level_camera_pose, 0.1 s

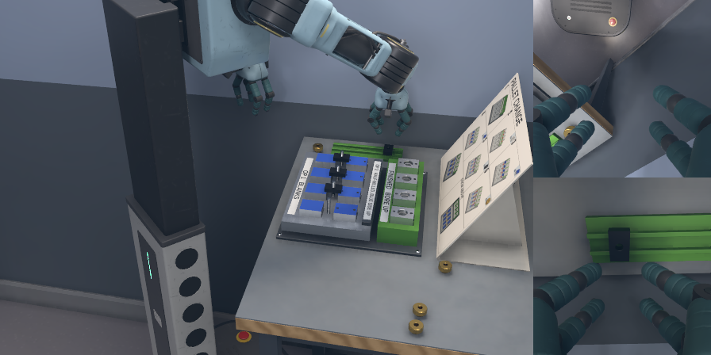R 300 877 1575, 5 97 23, -97 -1 24, 33, tips 19 -25 131, 19 24 131, -19 24 131, -19 -25 131. L -59 818 1608, 0 100 0, -59 0 81, 52, tips 19 34 131, 19 -34 131, -19 -34 131, -19 34 131. Base. Camera 922, -2 55 84, 100 3 0
R575719644505597523403499524033t500500500i500500500m500500500r500500500 L485704652500600500441500581052t500500500i500500500m500500500r500500500 B500500500

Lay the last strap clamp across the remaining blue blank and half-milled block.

R576725645507596526403500525033
